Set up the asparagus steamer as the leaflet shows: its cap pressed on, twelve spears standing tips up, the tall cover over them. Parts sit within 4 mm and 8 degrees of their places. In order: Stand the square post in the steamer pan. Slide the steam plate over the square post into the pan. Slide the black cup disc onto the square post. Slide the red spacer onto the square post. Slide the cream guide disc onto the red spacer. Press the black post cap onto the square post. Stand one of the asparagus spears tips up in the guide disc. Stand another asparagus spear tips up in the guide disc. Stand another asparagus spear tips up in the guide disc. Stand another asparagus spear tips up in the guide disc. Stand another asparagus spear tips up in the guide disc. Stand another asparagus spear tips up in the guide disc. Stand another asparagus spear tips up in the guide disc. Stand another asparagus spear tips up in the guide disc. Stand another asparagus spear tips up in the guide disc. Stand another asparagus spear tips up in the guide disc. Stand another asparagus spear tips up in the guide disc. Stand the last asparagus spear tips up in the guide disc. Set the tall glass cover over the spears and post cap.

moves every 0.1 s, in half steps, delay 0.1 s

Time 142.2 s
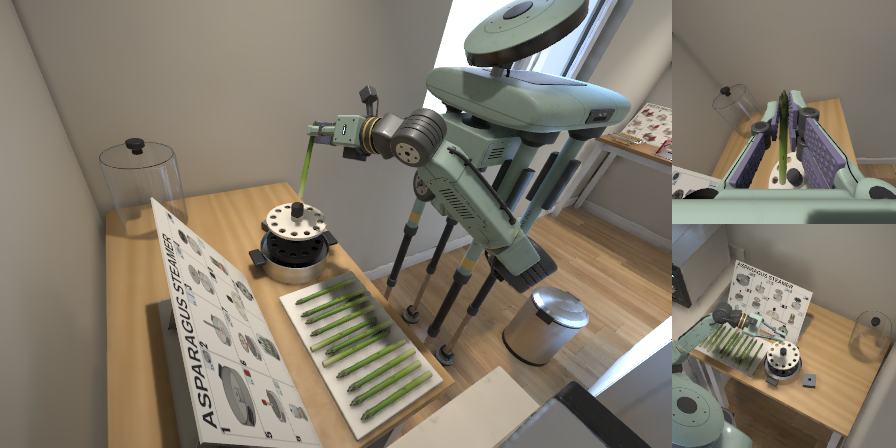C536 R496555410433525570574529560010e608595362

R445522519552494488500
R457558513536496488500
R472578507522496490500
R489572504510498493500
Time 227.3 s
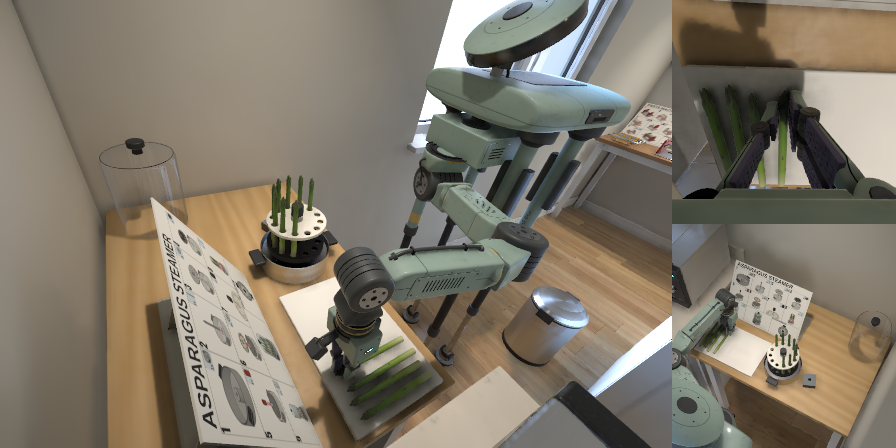C536 R522637325505600503446500584011e600587362

hold
R500500500500500500497
hold
hold
R499480502500496500500
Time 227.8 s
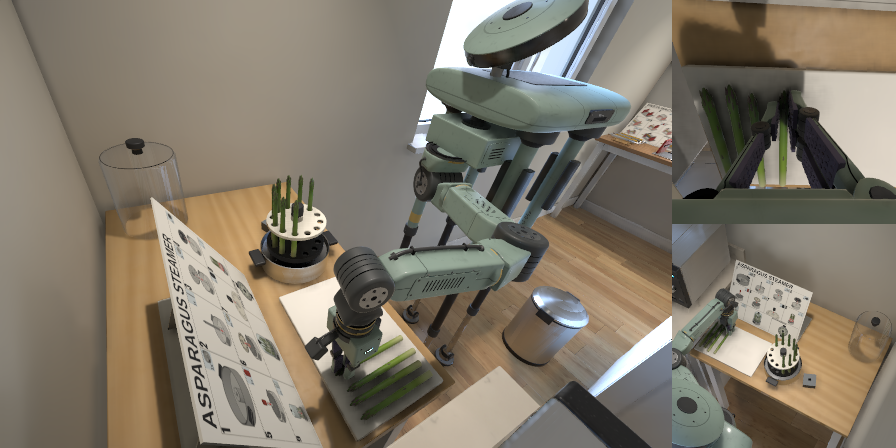C536 R522637325505600503446500584010e600587362

R497460505500488500500
R494450513498466499500e496468505
R493452519497442497500e495462506
R492456523497418497500e495464506
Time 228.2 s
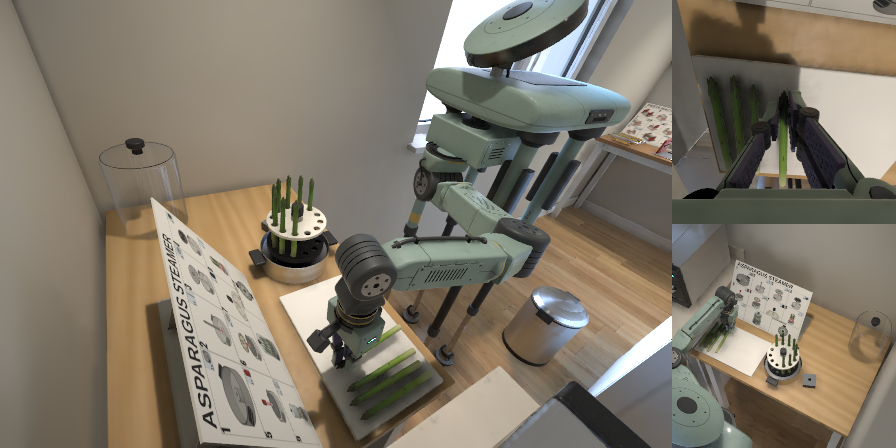C536 R521630326504600503436501577010e599584362

R491460524497402497500e497468507
R493466525495396496500e498468508
R492466527495392496500e502468510
R493468525495392497500e500468509
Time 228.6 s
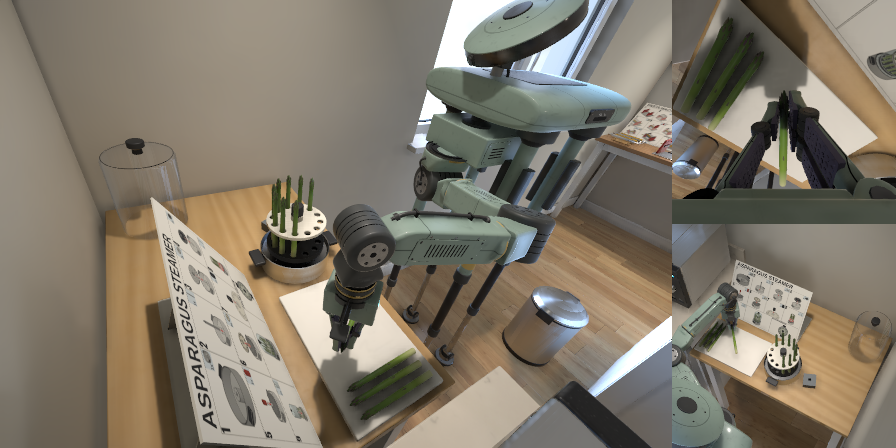C536 R520622331505600503402504522010e598576364

R493468525495392497500e499464511
R492470527495394496500e499464513
R492470527497392497500e496460514
R492470527497394497500e497460516
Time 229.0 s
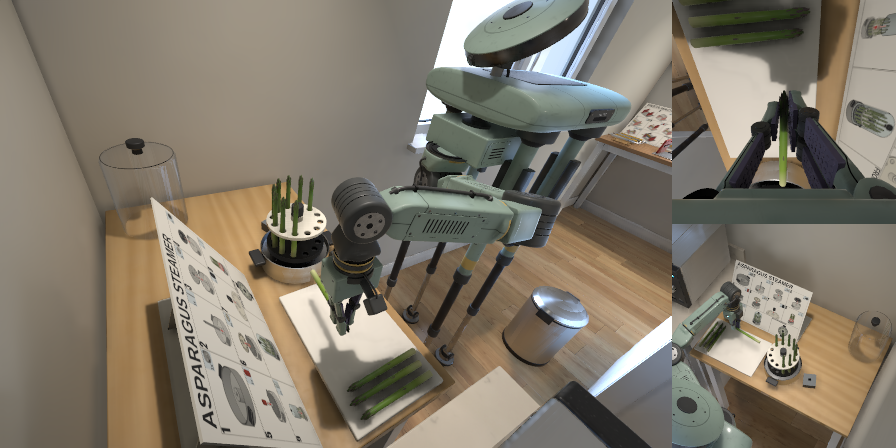C536 R518615337505600503416506446010e598569366

R492470527496394498500e501458518
R490470531500394500500e502476510
R492470532504394502500e505490504
R493470530506394501500e506500501
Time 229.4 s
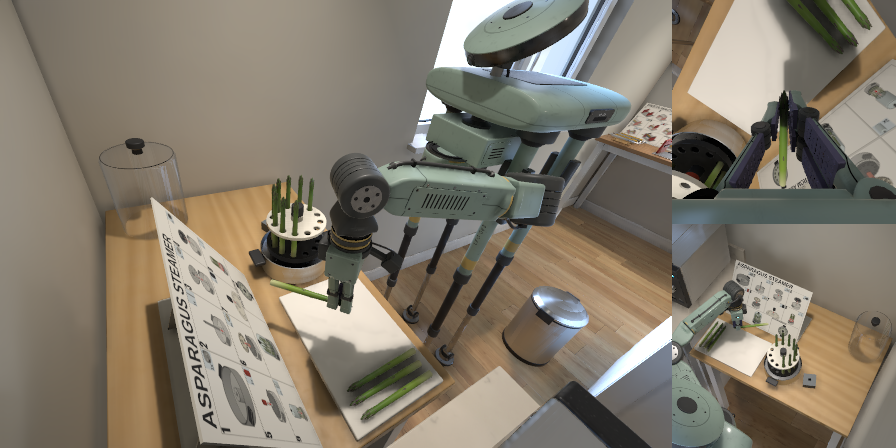C536 R516608343503600504477505403010e598561369

R491470529509394500500e508500502
R490470531515394500500e509494504
R492472532519396502500e515504500
R492470532522396501500e518508499
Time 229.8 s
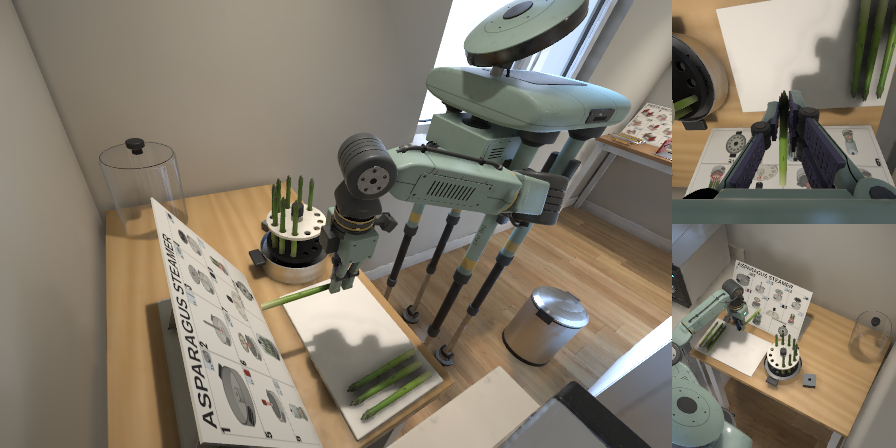C536 R514602349497599511551511415010e600560370

R492472532527398499500e520514496
R491474533530402496500e519510498
R491474533536400494500e521514497
R491472533539402492500e520520496
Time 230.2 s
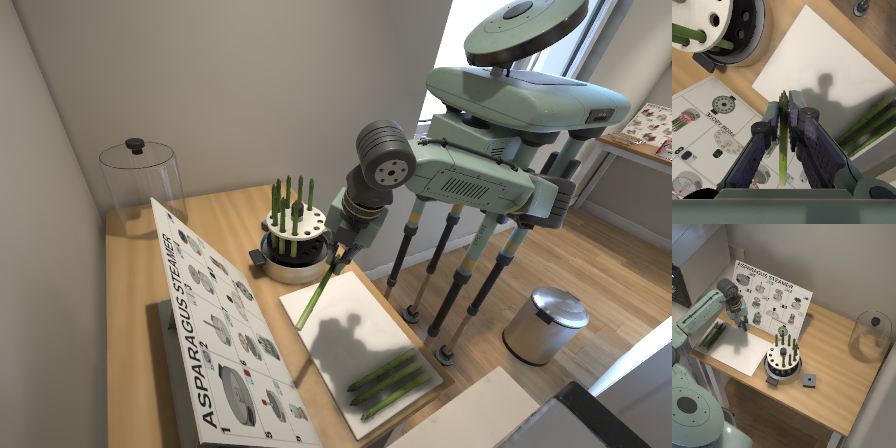C536 R512596356485596522594521474010e604562370

R491470533542408491500e520524494
R492466541546414490500e524534491
R491460549552422493500e527540490
R489456557553446505500e529552489
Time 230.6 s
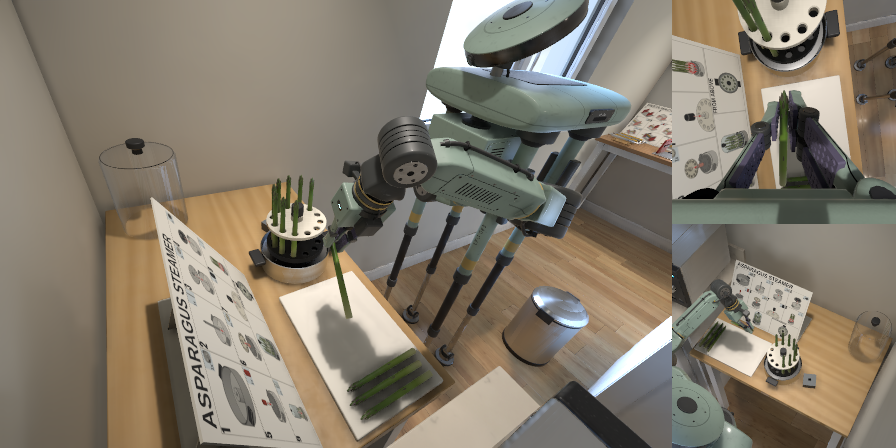C536 R511590364471589536589511545010e609567369

R486450564552466517500
R486446573550484530500
R486442579546494539500
R487444582544498542500e519616487
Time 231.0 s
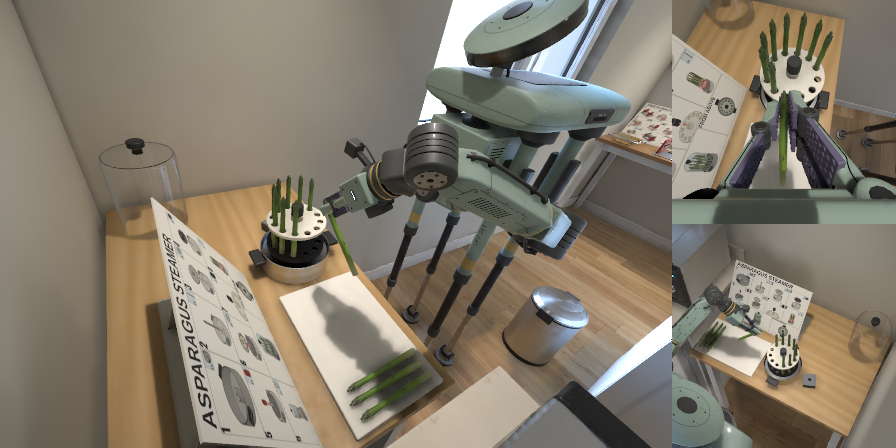C536 R508579377451568554572497569010e616578367

R488446583543500544500
R489454585543500544500
R492462584542500543500
R495480577532500535500
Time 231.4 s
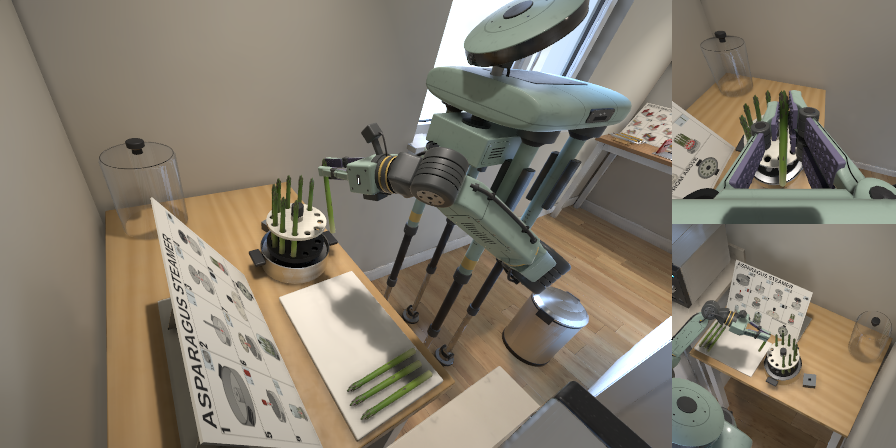C536 R505568395434531569572497570010e619601365

R497504560523500522500
R498526539512500512500
R499538517e510540511
R498528504501500503500
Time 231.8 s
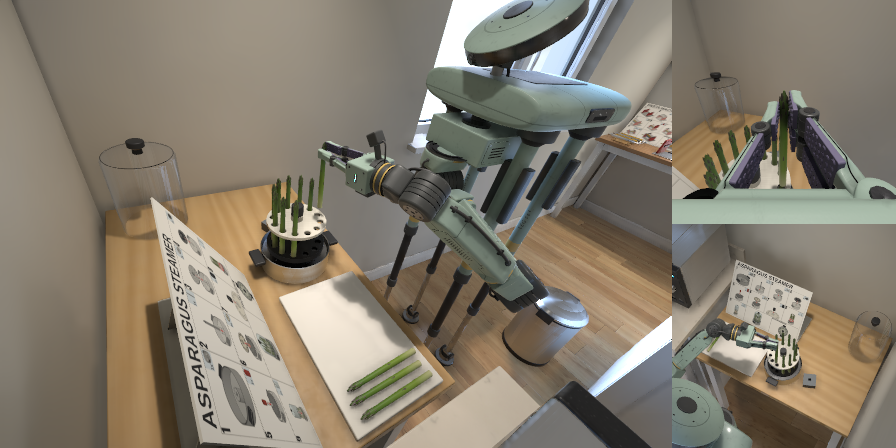C536 R504568408431506572572497570010e620618368

hold
hold
hold
R501514498498502499500
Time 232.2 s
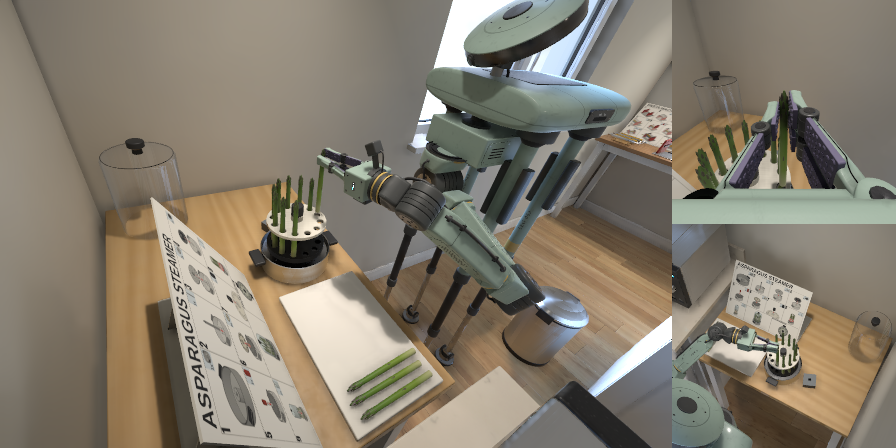C536 R504571408430505572572498570010e620621369

R502528496
R500546496
R501556498
R501564498
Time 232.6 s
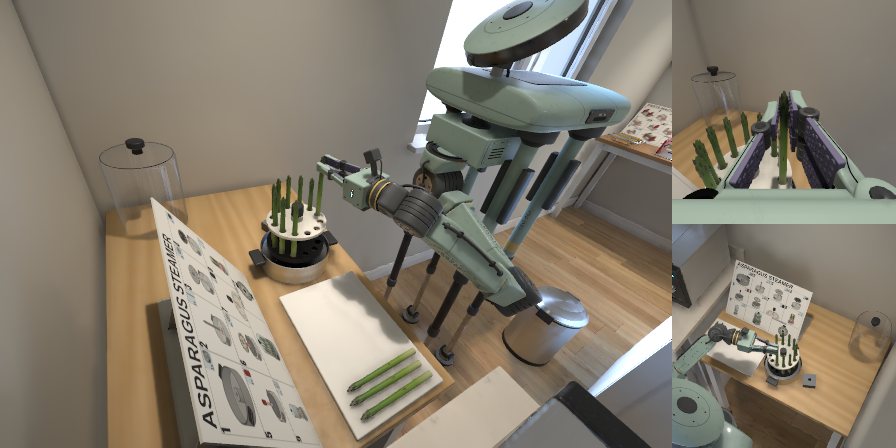C536 R504577407431506572572498569010e621625370

R501562498e515536520
R500550500498500499500
R502538501
R500520500
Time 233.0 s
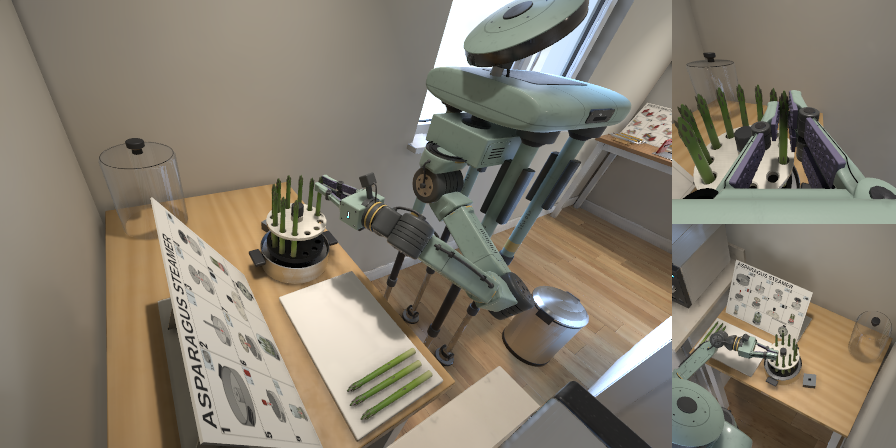C536 R504589407431506572572498569010e623633374

hold
R500500500
hold
hold
hold
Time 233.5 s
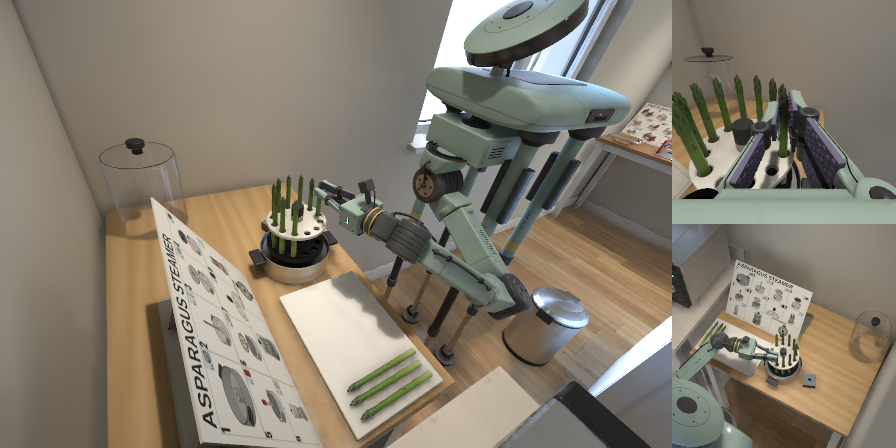C536 R505592407431506572572498569010e624634375

R501500498
hold
hold
hold
R500500500500500500508
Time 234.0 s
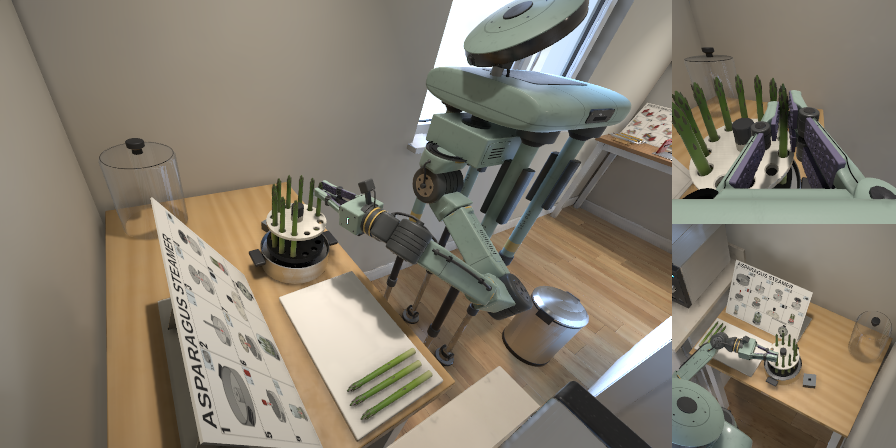C536 R505592407431506572572498569010e624634375

hold
hold
hold
R509500489
